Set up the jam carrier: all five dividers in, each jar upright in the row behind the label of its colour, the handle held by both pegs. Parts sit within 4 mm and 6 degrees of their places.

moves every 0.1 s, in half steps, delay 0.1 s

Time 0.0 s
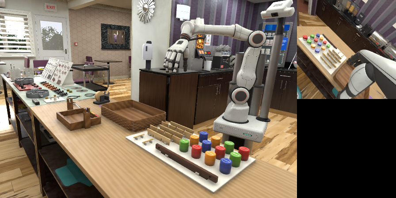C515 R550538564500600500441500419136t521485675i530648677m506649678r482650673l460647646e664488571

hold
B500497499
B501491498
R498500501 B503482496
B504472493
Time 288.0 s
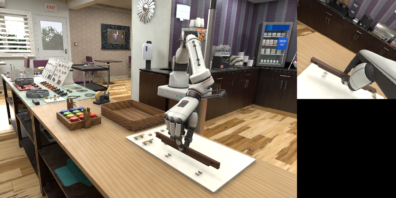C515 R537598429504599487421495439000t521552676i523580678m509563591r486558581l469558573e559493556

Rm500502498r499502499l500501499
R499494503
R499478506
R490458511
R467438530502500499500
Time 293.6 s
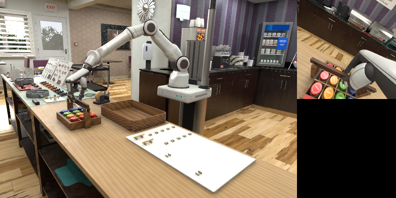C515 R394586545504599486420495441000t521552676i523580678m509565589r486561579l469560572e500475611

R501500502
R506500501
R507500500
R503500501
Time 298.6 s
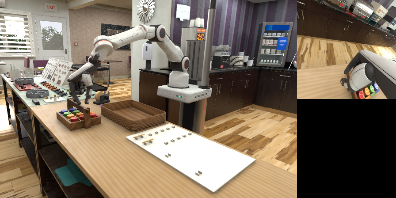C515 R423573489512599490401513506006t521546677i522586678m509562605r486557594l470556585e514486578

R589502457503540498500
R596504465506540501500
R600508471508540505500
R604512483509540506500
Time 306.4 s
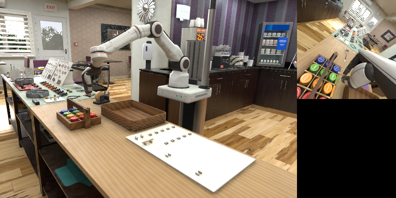C515 R403579563498600505444495582000t522555677i524578678m509564589r485561579l469560572e505480593

R417522575
R426530567
R446538550
R463542532
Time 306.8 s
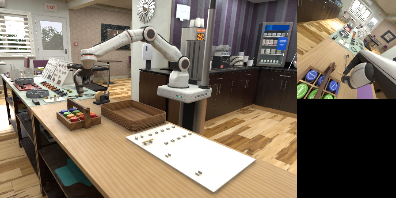C515 R387586577498600505444495582000t522555677i524578678m509564589r485561579l469560572e496487598

R482538516
R493530507
R501514502
hold
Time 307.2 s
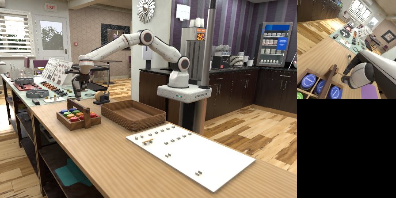C515 R384592580497600505444494583000t522555677i524578678m509564589r485561579l469560572e493491598

R503498501
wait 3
R502498499
hold
hold
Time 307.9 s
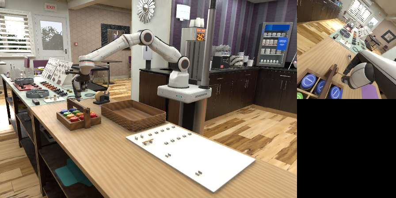C515 R384592579496600505444494582000t522555677i524578678m509564589r485561579l469560572e493491598

R503498501
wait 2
R502498499
R498498497500498500500
R496498493
R495498491
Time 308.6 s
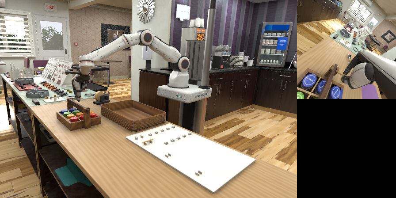C515 R384592579496600505443494582000t522555677i524578678m509564589r485561579l469560572e493492598

R493498493
R491498494
R494498494
R494498494
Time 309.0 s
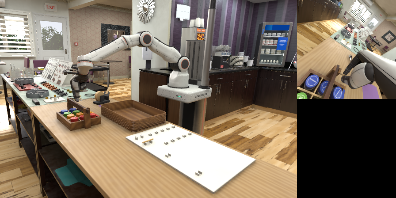C515 R382592577496600505443494582000t522555677i524578678m509564589r485561579l469560572e492494597

R494498494
R493498493
R493498493
R494498494
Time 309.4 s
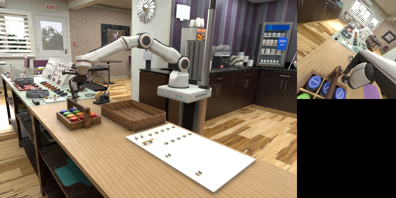C515 R380592575496600505443494582000t522555676i524578678m509564589r485561579l469560572e491497596

R495498496
Rt503512496
hold
hold
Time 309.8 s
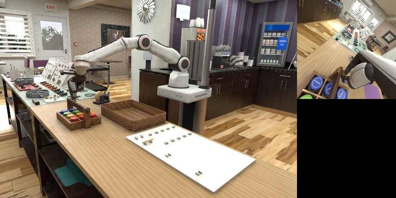C515 R379592574496600505443494582000t522555677i524578678m509564589r485561579l469560572e490498595

Rt501506498i501494498
Rt499500500i500500501
Rt500499500i500501500
Rt500499500i500501499
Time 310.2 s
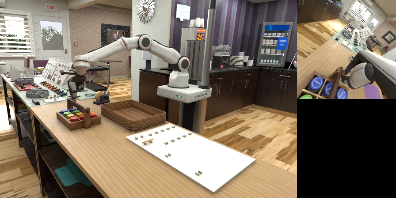C515 R379592574496600505443494582000t522554677i523580679m509564589r485561579l469560572e490498595

Rt500498500i500502499
Rt500498500i499503500
Rt500495500i499505500m500499506r500500504l501497503
Rr500498505l500498504
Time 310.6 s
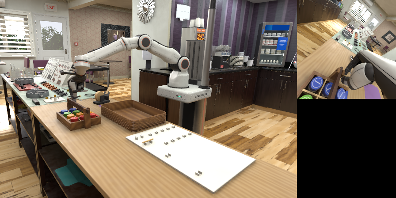C515 R379592574496600505443494582000t522551677i523582678m509564589r485561580l469560572e490498595

Rm500498511r500497510l501497508
Rm499500506l501499505
R504498502m499502505r500500505
R508498505m500500503r500500503l501500502
